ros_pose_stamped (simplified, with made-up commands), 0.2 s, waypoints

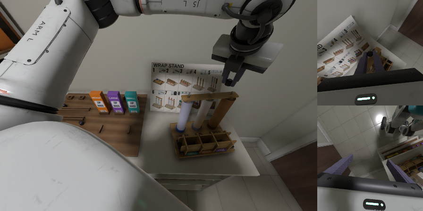R 340 -390 311, 0 0 -100, 0 100 0, 128. L 567 18 313, 55 -8 -83, -16 -99 -1, 21. Base. Head 34 45. Camera 138 45 525, 59 39 -71, 56 -83 0
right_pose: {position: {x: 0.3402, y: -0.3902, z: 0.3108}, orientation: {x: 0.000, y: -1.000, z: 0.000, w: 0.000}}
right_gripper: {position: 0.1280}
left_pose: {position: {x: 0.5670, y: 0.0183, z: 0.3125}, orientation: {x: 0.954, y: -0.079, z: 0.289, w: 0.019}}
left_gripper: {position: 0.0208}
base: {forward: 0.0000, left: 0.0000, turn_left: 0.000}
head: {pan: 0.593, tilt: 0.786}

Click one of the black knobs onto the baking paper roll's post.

right_pose: {position: {x: 0.3401, y: -0.3901, z: 0.3114}, orientation: {x: 0.000, y: -1.000, z: 0.000, w: 0.000}}
left_pose: {position: {x: 0.5785, y: -0.0075, z: 0.3064}, orientation: {x: 0.951, y: -0.099, z: 0.291, w: 0.029}}
left_gripper: {position: 0.0000}
base: {forward: -0.0001, left: 0.0000, turn_left: 0.000}
